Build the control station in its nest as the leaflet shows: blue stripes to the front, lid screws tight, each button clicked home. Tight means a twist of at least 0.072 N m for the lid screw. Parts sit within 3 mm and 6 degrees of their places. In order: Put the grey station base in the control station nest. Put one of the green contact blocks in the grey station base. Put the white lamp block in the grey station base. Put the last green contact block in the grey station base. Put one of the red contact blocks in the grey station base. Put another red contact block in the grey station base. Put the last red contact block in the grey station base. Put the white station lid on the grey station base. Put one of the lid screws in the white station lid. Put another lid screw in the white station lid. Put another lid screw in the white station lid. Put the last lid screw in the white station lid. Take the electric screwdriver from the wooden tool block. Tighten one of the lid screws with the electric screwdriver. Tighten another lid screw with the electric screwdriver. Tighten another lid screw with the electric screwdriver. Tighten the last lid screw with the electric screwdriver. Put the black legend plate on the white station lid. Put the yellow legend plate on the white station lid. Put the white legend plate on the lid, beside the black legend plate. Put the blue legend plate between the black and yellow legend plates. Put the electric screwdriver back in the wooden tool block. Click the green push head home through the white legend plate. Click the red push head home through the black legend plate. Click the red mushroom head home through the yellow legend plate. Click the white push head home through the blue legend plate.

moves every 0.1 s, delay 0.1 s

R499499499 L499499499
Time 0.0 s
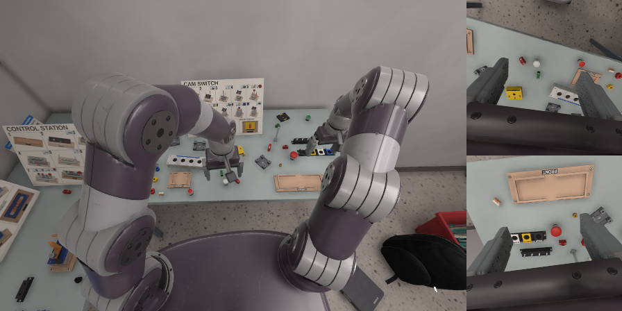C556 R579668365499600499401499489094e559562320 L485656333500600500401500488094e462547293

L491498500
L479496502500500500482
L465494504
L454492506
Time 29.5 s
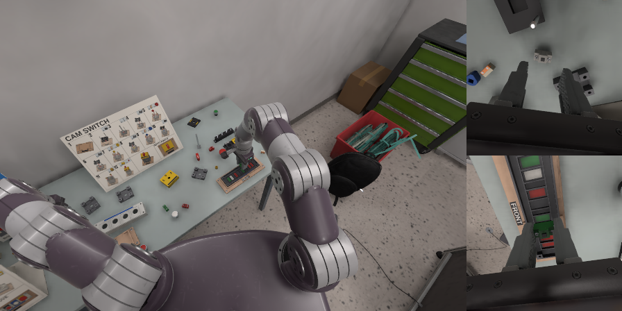C556 R504712377500600500441500581027e516597339 L327714315500600500479500598044e373610291

hold
hold
L502499499
hold
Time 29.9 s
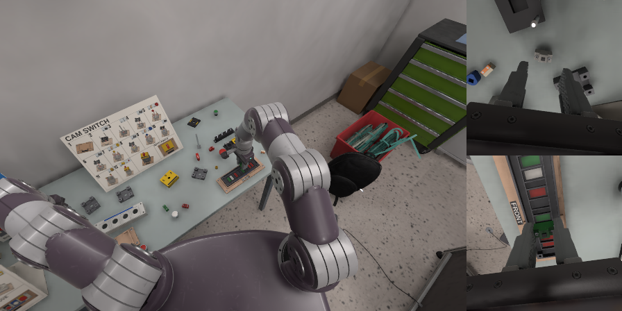C556 R505712377500600500441500581027e516597339 L327713315500600500479500598044e373609291

hold
L499504497
L496512495
L496517495
L498517497
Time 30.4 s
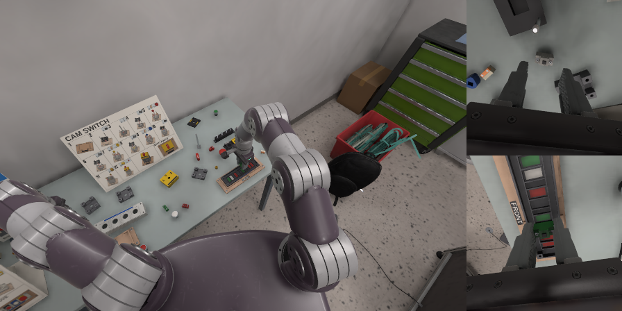C556 R505712377500600500441500581027e516597339 L326716315500600500479500598044e372612291

L500515498
L501513498
L501507499
hold
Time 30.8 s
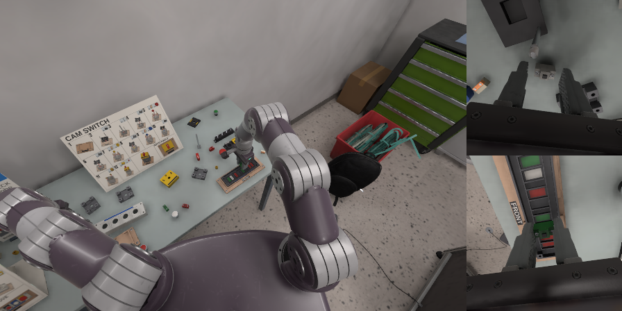C556 R505712377500600500441500581027e516597339 L325723314501600500479500598044e372620290

L501499499
L502499499500500500460
L502499499500500500460
L501498499500500500460
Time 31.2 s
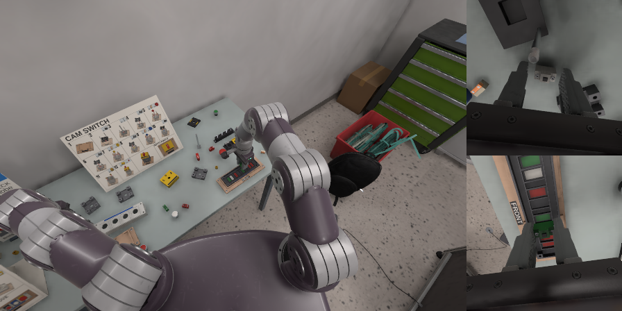C556 R505712377500600500441500581027e516597339 L325724314500600500479500598040e372621290

hold
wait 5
L502498500
hold
hold
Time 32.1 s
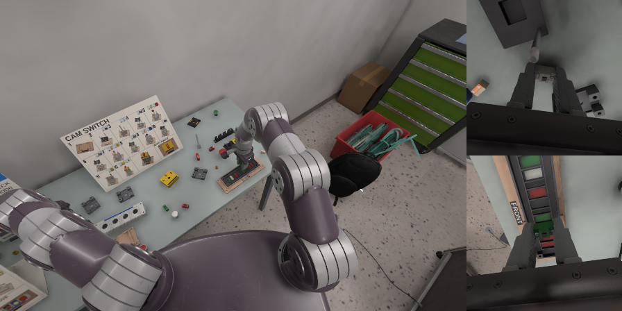C556 R505712377500600500441500581027e516597339 L325724314501600500479500598027e372621290

hold
R503508498
R504516497
R504517498
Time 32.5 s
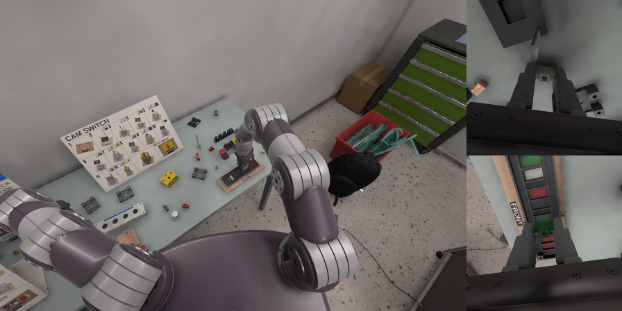C556 R505715377500600499441501581027e516598339 L325724314501600500479500598027e372621291

R502514500
R501511499
R500507498
hold
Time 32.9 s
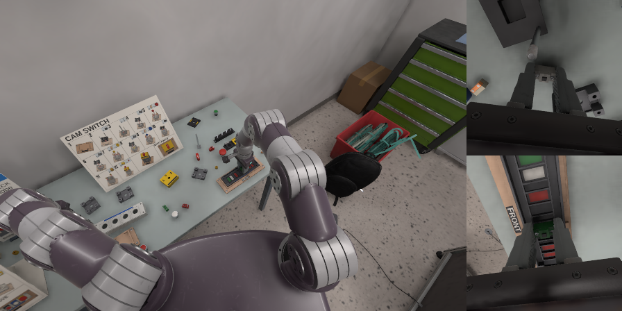C556 R506721377500600500441501581027e516604340 L325724314501600500479500598027e372621290

R501500499
hold
hold
R501500500500500500510
R501500500500500500506
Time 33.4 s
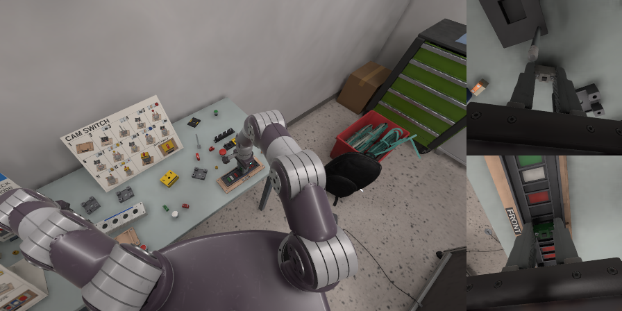C556 R506721377500600500441500581028e516605340 L325724314501600500479500598027e372621291

hold
hold
R501496498 L501496498
R501492498 L501493498
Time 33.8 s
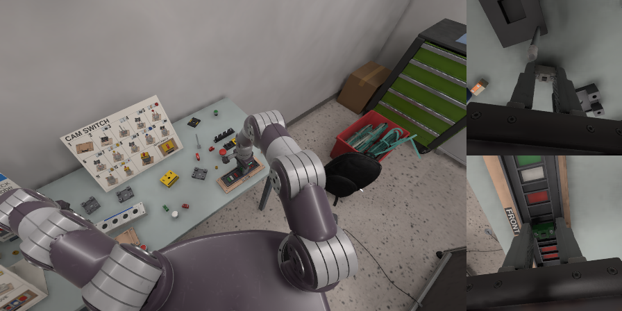C556 R506721377500600500441501581033e516605340 L325724314501600500479500598027e372621290

R501486499 L501487499
R502480499 L501480500
R511479501500501500511 L510476502500498500500
R527482503500503500500 L527476506500496500500
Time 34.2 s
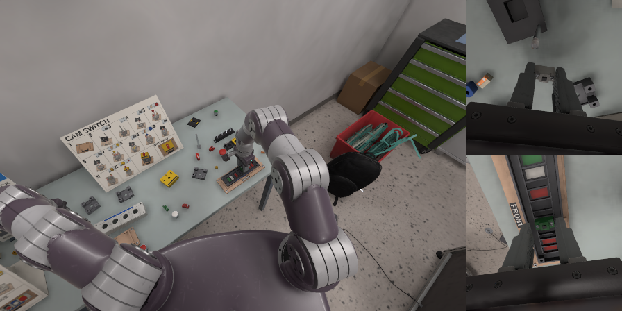C556 R506715377500600500441500581033e517600339 L326718314500600500479500598027e372616290

R542488505500505500500 L540476510500494500500
R550494507500506500500 L548475513500493500500
R551500507500506500500 L551475514500493499500
R547505506500506500500 L551477513500493498500
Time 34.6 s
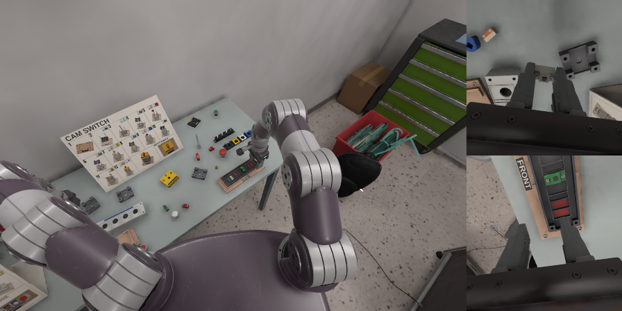C556 R523710379500600500447500585044e527595340 L342708319499600500470499595027e378598295

R539507505500505499500 L551480513500494498500
R528505504500503499500 L552482514500494499500
R517503502 L553483514500494499500
L554486514500495499500
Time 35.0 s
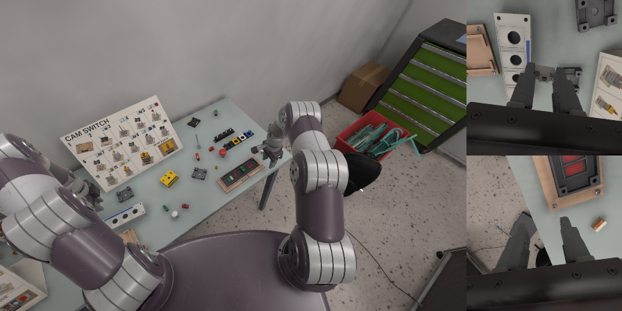C556 R537713381500600499453500588044e537598342 L363700325499600500461499592027e389583300

L555489515500496499500
L555492515500496499500
L556496514500497499500
L556499514500498499500
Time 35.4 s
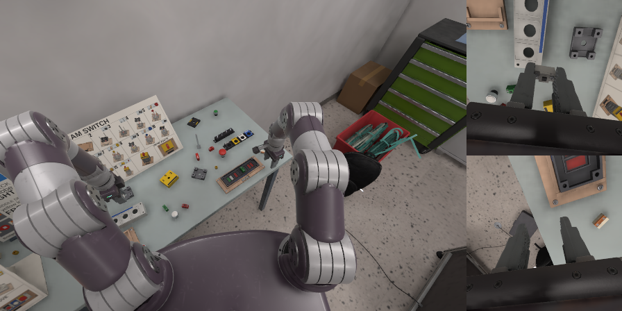C556 R538713382500600500453500588044e538598342 L386696331499600500455499589027e402575306

L555502515500498499500
L555505516
L555507515500499498500
L555507516501499498500
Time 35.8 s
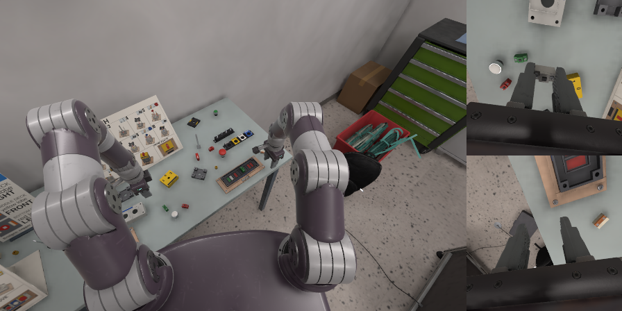C556 R538713381500600500453500588044e537598342 L409697337499600499453500588027e417574313

L554507517501498499500
L554508517
L554508518500498499500
R500499499500501500500 L554508518500498499500
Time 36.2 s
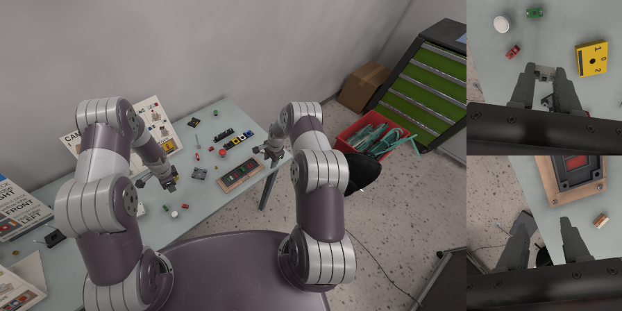C556 R538713381500600500453500588044e537598342 L431701344499600500451500587027e432577320

L554508519501498499500
L553508518501497499500
L553508518
L553508519500497499500
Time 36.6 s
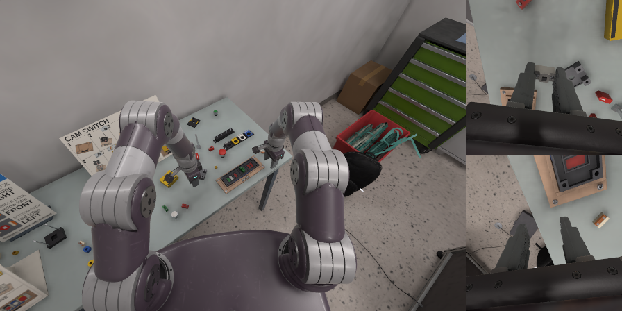C556 R538713381500600500453501588044e537598341 L453704352499600500447500585027e448582323

L553509519500497499500
L553509519501497499500
L551509519501497499500
L548508518501497499500
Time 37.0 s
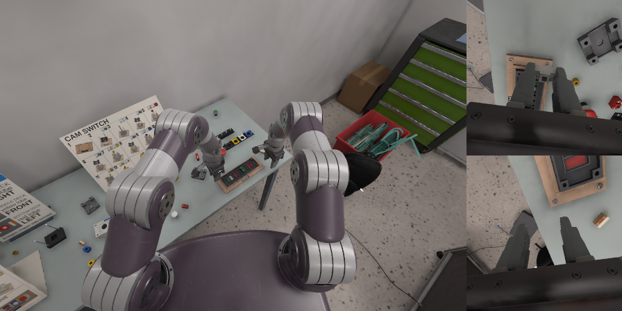C556 R538713381500600500453500588044e537598341 L476708361499600500444500583027e463590325

L540507515
L529505510501498499500
L517502506
L507500502
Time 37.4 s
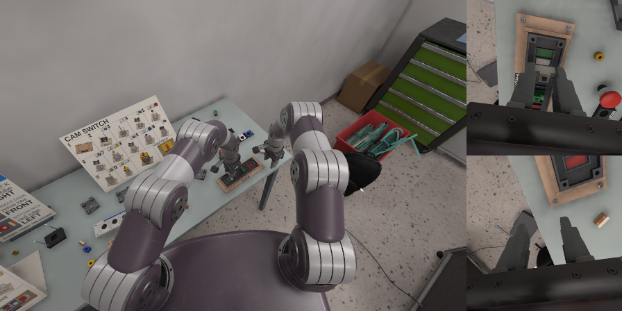C556 R538713381500600499453500588044e537598341 L490711366499600500441500581027e472599325

L501499500500500499500
hold
hold
hold
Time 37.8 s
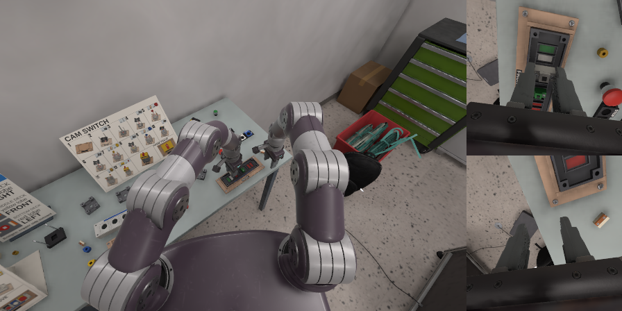C556 R538713381500600499453500588044e537598341 L492711367500600500441500581027e473600326

hold
R498499498 L498500499
hold
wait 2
L498508498
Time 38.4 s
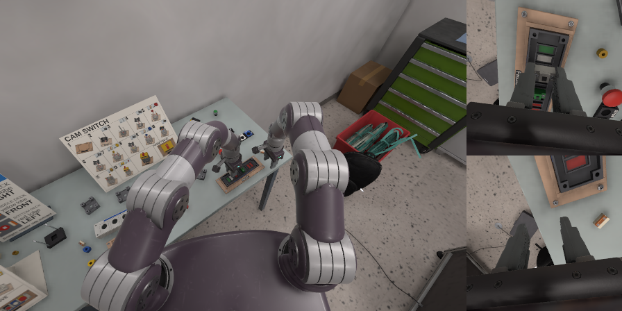C556 R537713381500600499453501588044e537598341 L491711367500600500441500581027e473600326

L498517498500501500500
L499518498
L499515499
L499510499
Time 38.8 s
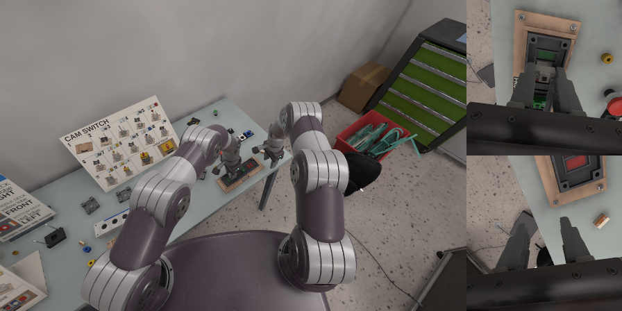C556 R537713381500600499453500588044e537598341 L491717367500600499442500581027e473605326

L499507498
hold
Re500502500 Le501499503
hold
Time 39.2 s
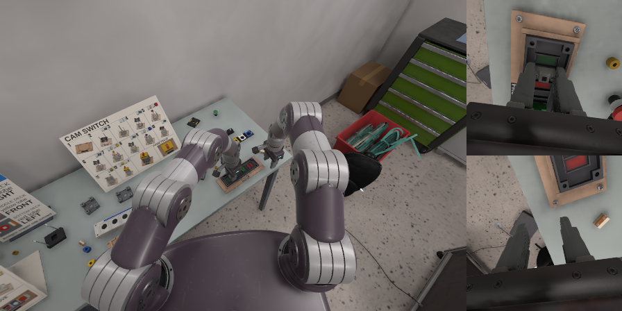C556 R537713381500600499453500588044e537598341 L491721367500600500442500581027e473609327

hold
hold
L499499499500500500510
L499499499500500500506
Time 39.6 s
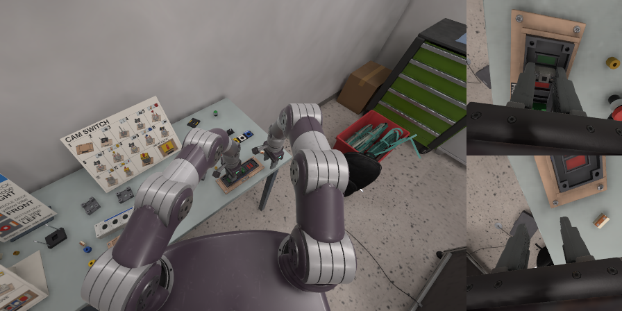C556 R537714381500600499453501588044e537599341 L491722367500600500442500581027e474609327

hold
hold
L499498499
L499494499
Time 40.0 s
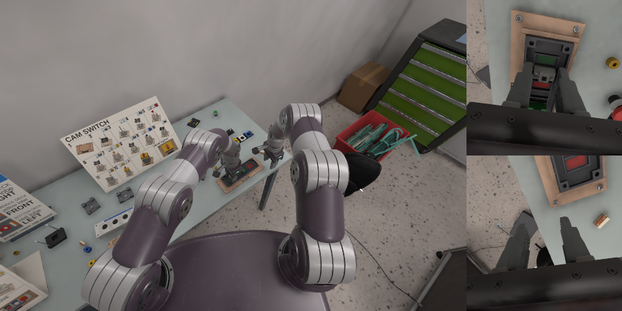C556 R537714381500600499453501588044e537599341 L491722367500600500442500581033e474609327

L499489499
L500483499
L500480498500500500511
L499485499
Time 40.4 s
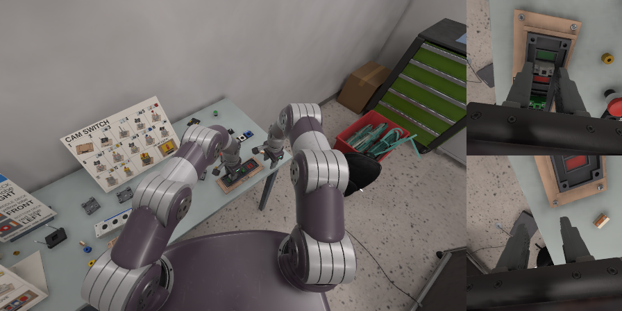C556 R537714381500600499453501588044e537599341 L491716367500600500442500581033e473605327

hold
L499499499
hold
hold
B499501501
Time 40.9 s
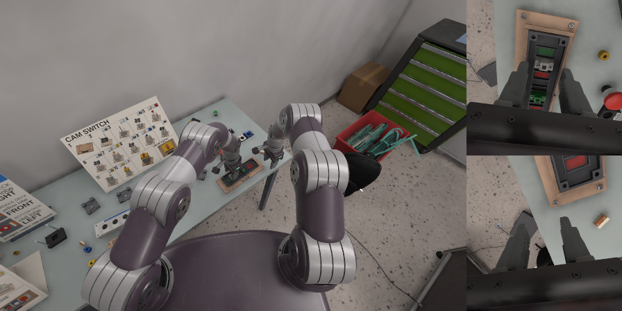C556 R537714381500600499453501588044e537599341 L491714367500600500442500581044e473602327

B496505509
B489514523
B480523538
L495498496501500499500 B473531552
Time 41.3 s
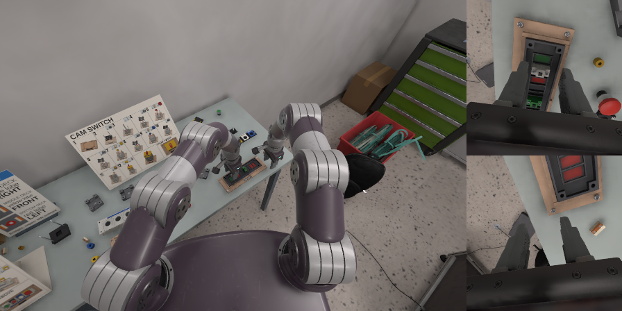C556 R536715380499600499453501588044e534599340 L490714366499600499442500581044e471602325

B468537563
B464541569
B463542570
B465539567
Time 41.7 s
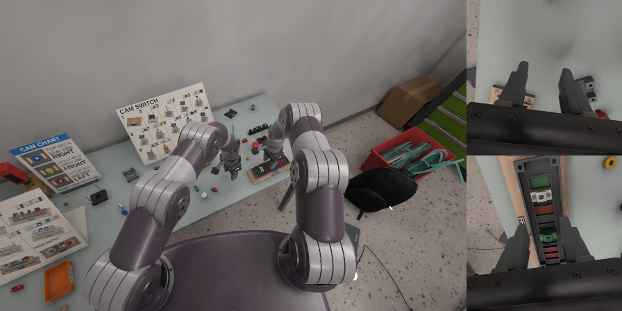C556 R537714380500600499453501588044e537599340 L491714366500600500442500581044e474601326

B469535560
R502500500 B475529549
B483521535
B491511519
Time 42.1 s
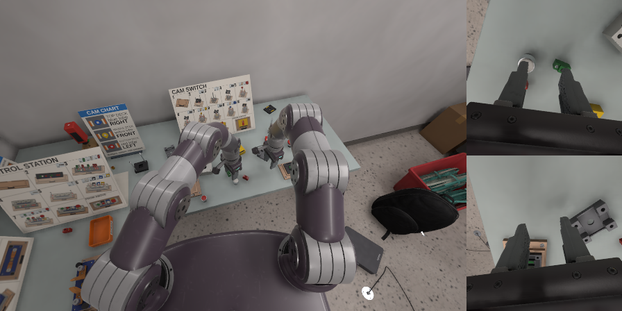C556 R538714382501600500453501588044e538599342 L492714367500600500442500581044e475602328

hold
hold
hold
hold
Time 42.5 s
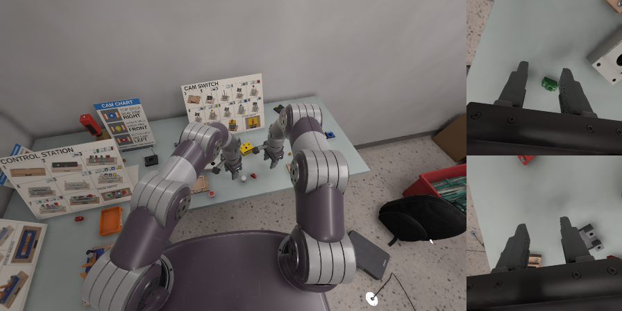C556 R538715382500600499453501588044e537600341 L491714367500600500442500581044e473602327

hold
hold
hold
L500499500
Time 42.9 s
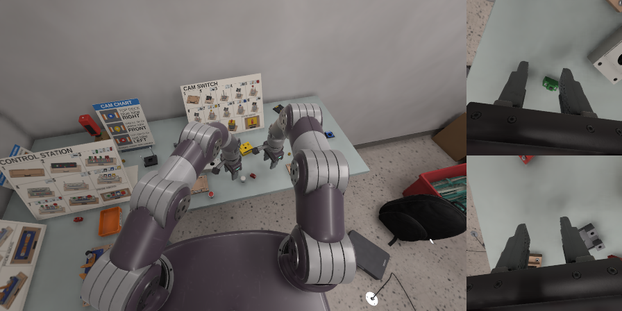C556 R538714381500600500453500588044e537599341 L491714367500600500442500581044e474602327

hold
hold
R492497498500501500500 L491498496500498500500
R480494497500502500500 L479497493500496500500
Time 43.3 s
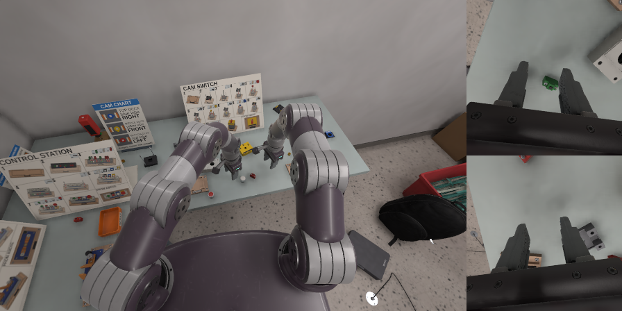C556 R537714381500600499453501588044e537599341 L491714367500600500442500581044e473602326

R466491495500503500500 L465495490500494500500
R455489495501504500500 L454494486500491500500
R449492494500505500500 L448494484500490500500
R447497494500505500500 L446494484500490500500
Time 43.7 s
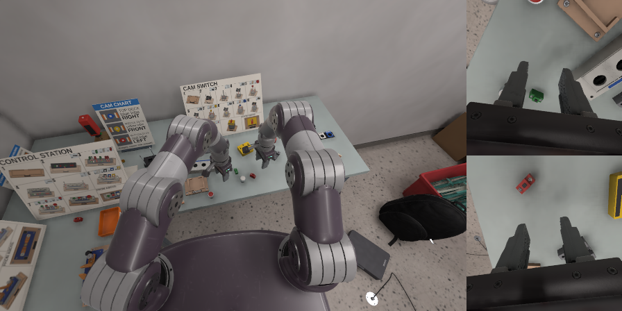C556 R525712380500600500457500590044e528596340 L478713363500600500435500576044e465596327

R450503494500505501500 L446494484500490500500
R454506495500504501500 L447494484500489501500
R463507496500503501500 L447495484499489501500
R474506496500502501500 L447495484499490501500
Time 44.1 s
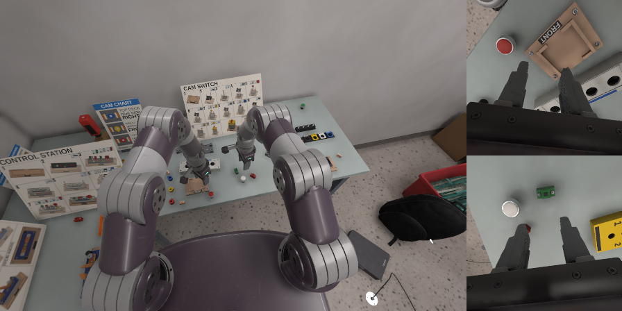C556 R504712378501600500464501593044e516598338 L456710357501600501424500565044e452589328

R485503497501502501500 L447495484500490501500
L447496484500490501500
L447496484499489501500
L447497484499489501500
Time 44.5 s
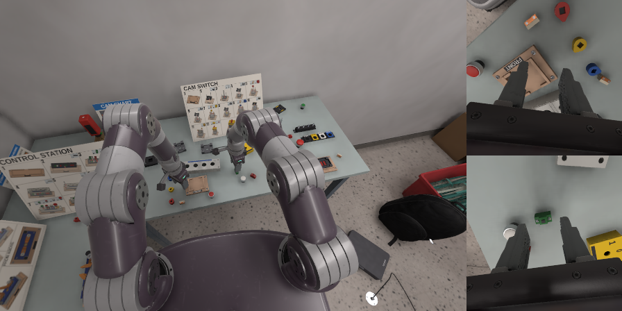C556 R497714377500600500466500594044e511601337 L433709351501600501415500553044e435586326

L447498484500490501500
L447498484500490501500
L447499484499489501500
L446499484499489501500
